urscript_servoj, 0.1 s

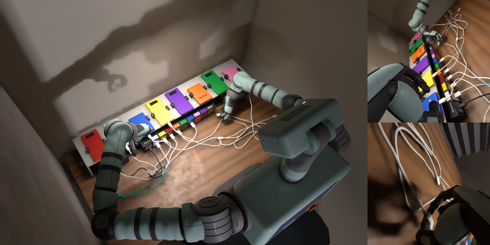R joints 45 35 -39 51 129 -100 -112, 499 -214 820, 30 33 -89, -75 67 0, 4, tips 15 30 90, 16 54 91, 5 38 53. L joints 48 67 -38 103 120 -77 -17, 473 228 1043, 9 2 -100, -26 97 0, 9, tips 15 -24 90, 14 -55 92, 5 -36 62. Torso joints 316. Base. Camera -86 446 2074, 44 -32 -84, -56 -83 2
servoj([0.7788, 0.6140, -0.6730, 0.8849, 2.2582, -1.7487, -1.9511]) # right
rq_move(244) # right
set_thumb([0.015, 0.030, 0.090]) # right
set_index([0.016, 0.054, 0.091]) # right
set_middle([0.005, 0.038, 0.053]) # right
servoj([0.8446, 1.1710, -0.6572, 1.7983, 2.0887, -1.3503, -0.3035]) # left
rq_move(225) # left
set_thumb([0.015, -0.024, 0.090]) # left
set_index([0.014, -0.055, 0.092]) # left
set_middle([0.005, -0.036, 0.062]) # left
set_torso([0.316])
set_base([0.000, 0.000, 0.0000])

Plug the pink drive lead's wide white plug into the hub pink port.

servoj([0.7790, 0.6136, -0.6729, 0.8836, 2.2590, -1.7493, -1.9522]) # right
rq_move(255) # right
set_thumb([0.016, 0.040, 0.084]) # right
set_index([0.017, 0.044, 0.086]) # right
rq_move(226) # left
set_thumb([0.015, -0.023, 0.091]) # left
set_middle([0.005, -0.036, 0.063]) # left
